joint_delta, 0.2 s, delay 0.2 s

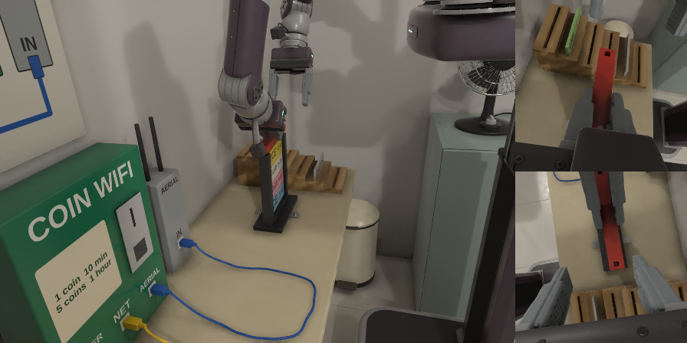R joints -22 39 29 95 77 27 39, 412 57 270, 0 48 -88, 100 -1 0, 70. L joints 18 63 21 85 -117 -55 13, 432 141 215, 0 -77 -64, -100 0 0, 21. Torso joints 937. Camera 200 915 483, 31 -86 -41, -95 -30 -7

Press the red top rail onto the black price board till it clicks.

R500505496498494501507500 L500526498478502502499479
